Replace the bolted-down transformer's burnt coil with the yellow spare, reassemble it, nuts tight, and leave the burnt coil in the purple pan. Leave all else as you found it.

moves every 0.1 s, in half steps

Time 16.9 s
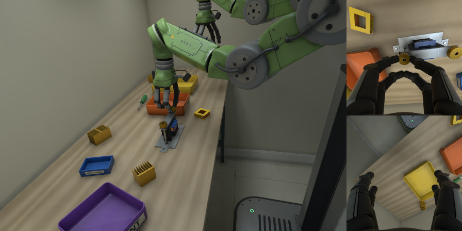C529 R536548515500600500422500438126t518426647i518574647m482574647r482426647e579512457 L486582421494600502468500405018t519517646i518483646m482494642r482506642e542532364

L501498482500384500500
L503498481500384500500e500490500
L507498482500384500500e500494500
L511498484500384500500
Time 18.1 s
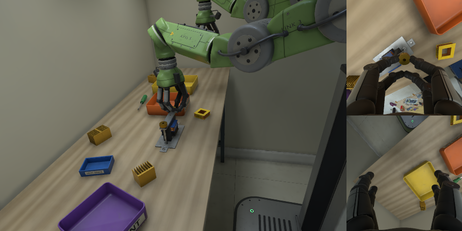C529 R536548515500600500422500438126t518426647i518574647m482574647r482426647e579512457 L493582417505600494574500567019t518517646i518483646m482494642r482506642e543522363

L507500505500432502500t500501500m500499500r500501500
L504500499500484502500t500501500i500498500m500498500r500502500
L497498493500546500500t500502500i500498500m500498500r500502500
L490496488500594500500t500506500i500494500m500492501r500508501
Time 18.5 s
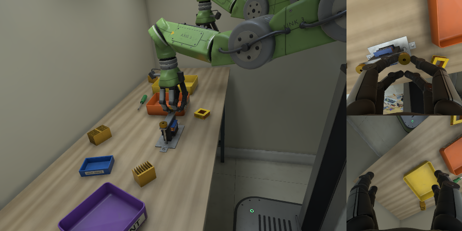C529 R536548515500600500422500438126t518426647i518574647m482574647r482426647e579512457 L494582417506600496557501582023t518519647i518480646m482492643r482508643e543521363

L488496488502612500500m500488503r500512503
L488498490500614500500t500503500i500497500m500488503r500512503
L485498495500614500500m500491502r500509502
L484498499500616500500m500494501r500506501
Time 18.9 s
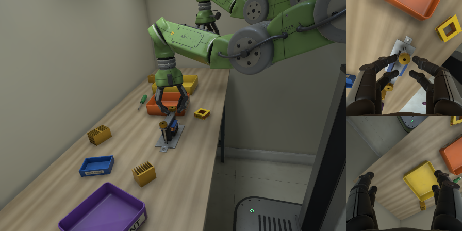C529 R536548515500600500422500438126t518426647i518574647m482574647r482426647e579512457 L490582416500600493600500503033t518525647i518475646m482480645r482520645e543524363

L484500501500616500500r500503501
L489500504500614500500m500498501r500502501
L489498508500614500500
L492500510500616500500
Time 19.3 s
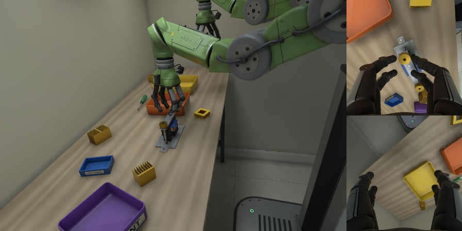C529 R536548515500600500422500438126t518426647i518574647m482574647r482426647e579512457 L487582417495600495566500425033t518524647i518475646m482476646r482524646e542527364

L494500511500616500500
L496498513500614502500
L501498514500614502500
L505498515500616500500
